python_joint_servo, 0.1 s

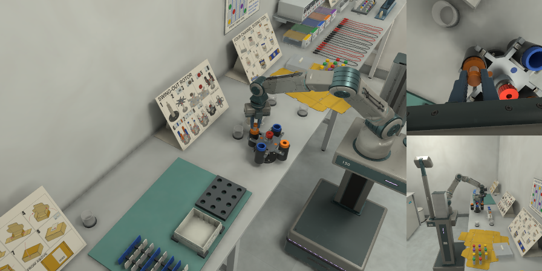R joints 31 42 -50 95 36 60 48, 286 -486 960, -1 0 -100, -64 76 0, 20. Torso joints 511. Base. Camera 1440 39 2083, -59 -42 -69, -57 82 -1
arm.servo_j([0.537, 0.733, -0.881, 1.659, 0.626, 1.054, 0.829])
arm.gripper.move(0.020)
torso.move(0.511)
base.move(0.000, 0.000, 0.000)

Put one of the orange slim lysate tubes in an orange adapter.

arm.servo_j([0.542, 0.741, -0.874, 1.664, 0.634, 1.041, 0.823])
arm.gripper.move(0.017)
